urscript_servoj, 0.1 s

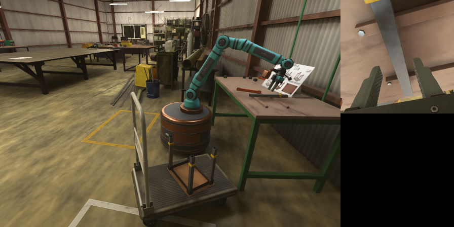R joints 29 22 88 -9 87 155, 684 -385 806, -34 1 -94, -3 -100 0, 47. Base. Camera -163 -1858 1214, -1 91 -40, 100 1 1
servoj([0.5059, 0.3894, 1.5440, -0.1570, 1.5171, 2.7003])
rq_move(146)
set_base([0.000, 0.000, 0.0000])

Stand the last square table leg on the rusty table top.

servoj([0.5057, 0.4015, 1.5711, -0.1573, 1.4788, 2.7065])
set_base([0.000, 0.000, 0.0002])
